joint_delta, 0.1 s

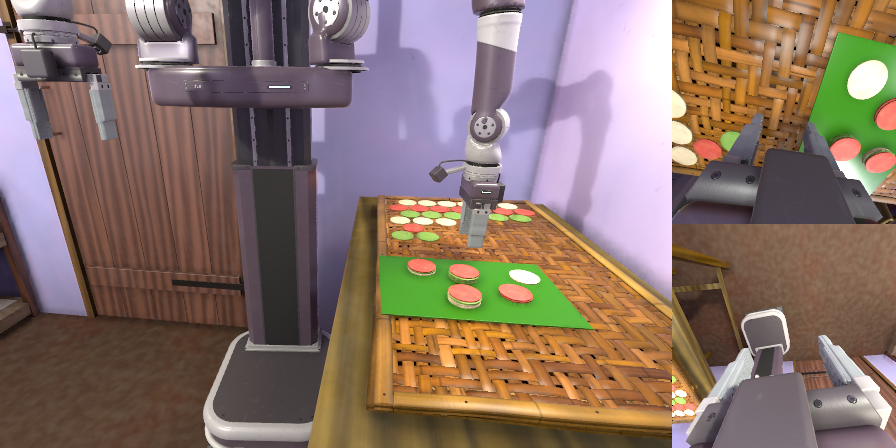R joints 7 18 19 125 0 19 -7, 347 -224 302, 0 0 -100, 0 -100 0, 94. L joints 60 49 44 84 -1 4 27, 224 471 82, -1 -1 -100, 100 -7 0, 59. Torso joints 839. Base. Camera 924 198 377, -93 -1 -37, -2 100 1

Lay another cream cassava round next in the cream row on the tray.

L465554444419512581523500 B500500500
